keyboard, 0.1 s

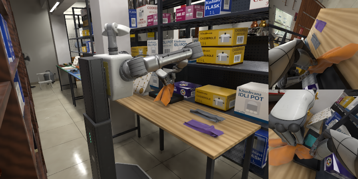R 322 400 1519, -4 100 -2, -48 0 88, 0, tips 18 44 133, 18 59 134, 7 49 68, -11 46 60. L 260 399 1479, 38 89 24, -53 0 85, 0, tips 17 -43 136, 18 -58 136, 7 -49 68, -11 -47 61. Base. Camera 597, -2 28 96, 100 6 0

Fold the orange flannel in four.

R> d1 L> d1 B 16 -14 -0.1
